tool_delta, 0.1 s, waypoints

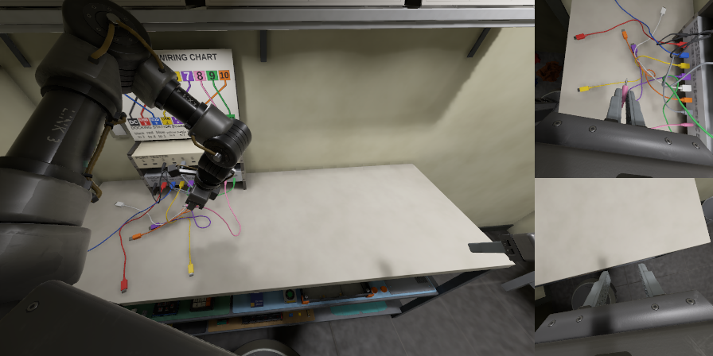R 504 411 207, -2 90 43, 100 -1 6, 50. L -232 462 372, -55 84 4, 7 0 100, 9. Base. Camera 655, 0 69 73, 100 0 0

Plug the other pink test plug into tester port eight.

R500500499500500500500 L518533468478500534491 B500500500
